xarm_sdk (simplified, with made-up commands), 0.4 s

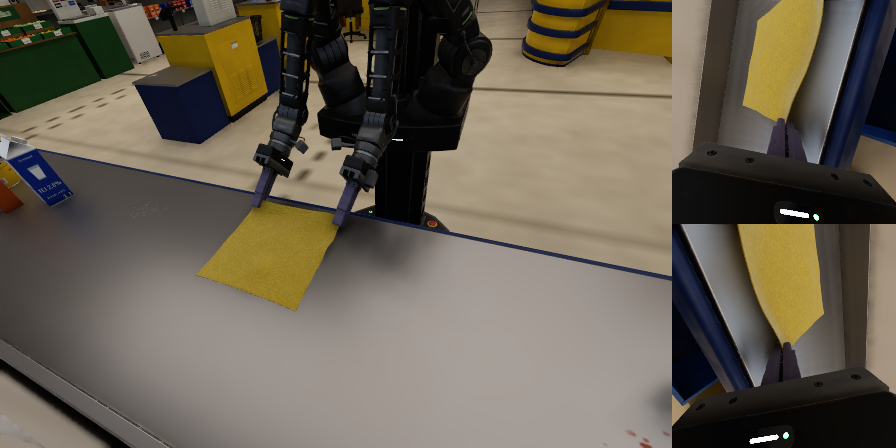R 523 -221 843, 78 -11 -62, 62 -1 79, 2. L 526 15 845, 78 -14 -61, -61 0 -79, 2. Camera 1010 270 1329, -65 -36 -67, -40 91 -10
right.set_servo_cartesian([523.5, -221.3, 843.4, 128.1, 3.3, 84.7])
right.set_gripper_position(15)
left.set_servo_cartesian([525.7, 15.0, 844.5, -127.7, -4.8, -96.6])
left.set_gripper_position(15)

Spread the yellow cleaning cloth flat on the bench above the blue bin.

right.set_servo_cartesian([524.3, -220.0, 844.2, 128.1, 3.2, 84.7])
right.set_gripper_position(1)
left.set_servo_cartesian([526.1, 14.9, 844.4, -127.7, -4.8, -96.6])
left.set_gripper_position(0)
